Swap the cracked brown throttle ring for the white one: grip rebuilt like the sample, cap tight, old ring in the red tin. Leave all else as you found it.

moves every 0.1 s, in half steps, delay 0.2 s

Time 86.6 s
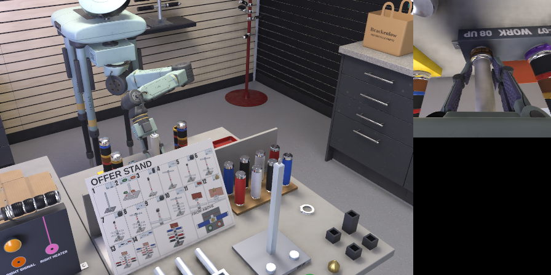C530 R447713580538579451584493553041e470667687

R500414500
R500402500
R500394500e486460499
R498394501e488478491
R499406503e490488487
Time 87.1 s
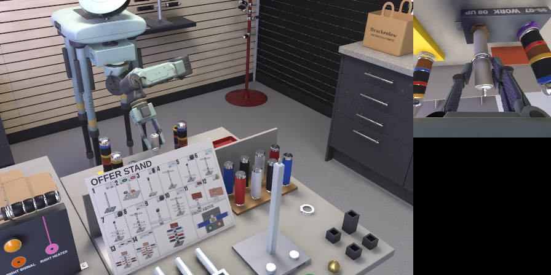C530 R447693580538579451584493553041e468659688

R496420509e491486493
R495442526
R492474542
R490512550
R489546548
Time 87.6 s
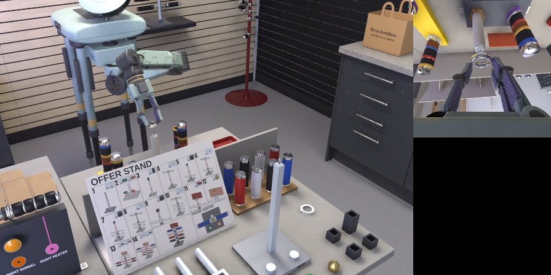C530 R446672584538578451584493553041e465653687

R492576545
R491596540
R493600535e524550525
R493604532
R494602525
